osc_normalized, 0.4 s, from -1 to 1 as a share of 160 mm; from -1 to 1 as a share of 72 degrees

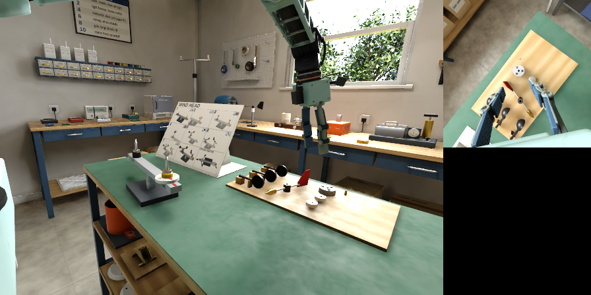R 756 -5 164, 17 -14 -97, -59 -81 1, 64. Base. Camera 122 -257 294, 68 70 -23, 72 -69 2

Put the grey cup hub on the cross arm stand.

[0.159, -0.205, -0.413, 0.000, 0.000, 0.000, 0.07, 0.000, 0.000, 0.000]
